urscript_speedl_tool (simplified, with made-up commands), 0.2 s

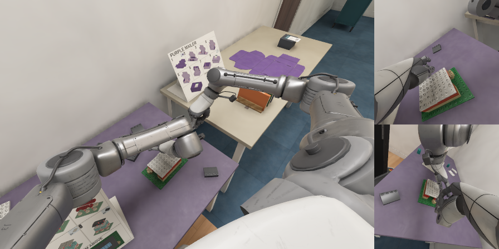R 54 615 531, 0 100 0, -84 0 -54, 0, tips 25 66 95, 24 59 109, 6 44 69, -10 40 64. L -70 700 413, 0 100 0, 81 0 -58, 40, tips 30 -101 105, 29 -153 107, 5 -163 113, -19 -150 111. Base. Camera 778, 0 75 66, 100 0 0

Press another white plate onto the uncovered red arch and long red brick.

right: speedl(in_tool([0.000, 0.000, 0.000, 0.00, 0.00, 0.00]), a=5)
right: rq_move(255)
right: set_thumb([0.005, 0.013, -0.010])
right: set_index([0.000, 0.000, 0.000])
right: set_middle([0.000, 0.000, 0.000])
right: set_ring([0.000, 0.000, 0.000])
left: speedl(in_tool([0.000, 0.000, 0.000, 0.00, 0.00, 0.00]), a=5)
left: rq_move(255)
left: set_thumb([-0.014, 0.064, 0.034])
left: set_index([-0.020, 0.402, 0.066])
left: set_middle([0.002, 0.318, 0.090])
left: set_ring([0.009, 0.182, 0.102])
set_base([0.000, 0.000, 0.00])
